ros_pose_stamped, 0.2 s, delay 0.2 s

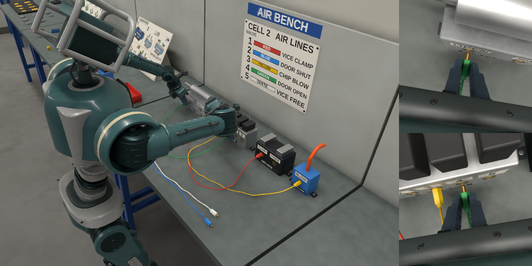R 606 -2 55, 46 -1 -89, 0 -100 1, 14. L 610 357 55, 44 -2 -90, -2 -100 1, 14. Base. Camera -229 -903 943, 48 65 -58, 81 -59 0
right_pose: {position: {x: 0.6060, y: -0.0018, z: 0.0546}, orientation: {x: 0.971, y: 0.003, z: 0.239, w: 0.004}}
right_gripper: {position: 0.0145}
left_pose: {position: {x: 0.6104, y: 0.3575, z: 0.0550}, orientation: {x: 0.974, y: -0.007, z: 0.225, w: 0.007}}
left_gripper: {position: 0.0145}
base: {forward: 0.0000, left: 0.0000, turn_left: 0.000}

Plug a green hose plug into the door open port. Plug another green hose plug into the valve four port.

right_pose: {position: {x: 0.6200, y: -0.0024, z: 0.0561}, orientation: {x: 0.971, y: 0.002, z: 0.240, w: 0.004}}
right_gripper: {position: 0.0004}
left_pose: {position: {x: 0.6245, y: 0.3578, z: 0.0564}, orientation: {x: 0.974, y: -0.007, z: 0.227, w: 0.006}}
left_gripper: {position: 0.0004}
base: {forward: -0.0001, left: 0.0000, turn_left: 0.000}
